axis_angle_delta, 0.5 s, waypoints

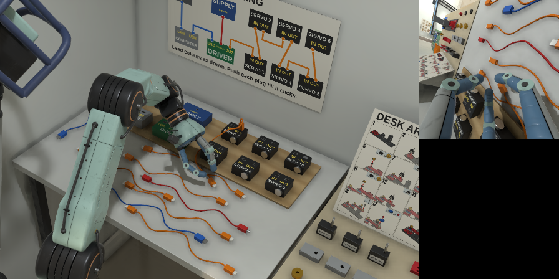R 449 -60 65, -17 -78 -60, 12 59 -80, 25, tips 0 -20 146, 18 10 147, -18 10 147. Base. Camera -564 -673 1152, 66 40 -64, 56 -83 5

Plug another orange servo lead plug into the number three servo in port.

position: 0.5 -0.1 -0.4; rotation: 0.59 -0.11 0.80 9.1; gripper: 3.4; thumb: 0.0 -0.5 0.0; index: 0.4 0.3 0.0; middle: -0.3 0.2 0.0
